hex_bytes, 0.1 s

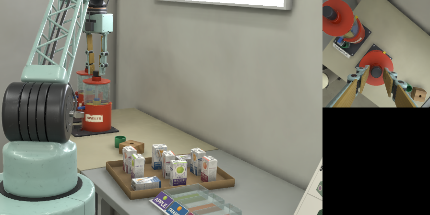R -270 352 2164, 0 100 0, 87 0 -50, 44. Base. Camera 625, 1 23 97, 100 -3 0

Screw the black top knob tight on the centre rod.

8008008008008007EBFA0800800800
